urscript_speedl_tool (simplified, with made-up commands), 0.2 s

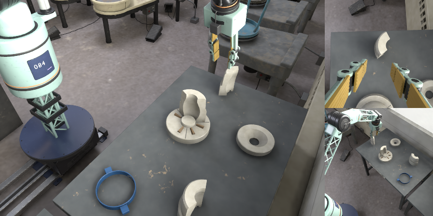R 243 582 870, 17 97 19, 72 1 -69, 61. Camera 808, 0 70 71, 100 0 0

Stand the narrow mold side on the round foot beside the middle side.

speedl(in_tool([0.191, 0.001, 0.102, -0.07, -0.35, 0.28]), a=5)
rq_move(166)
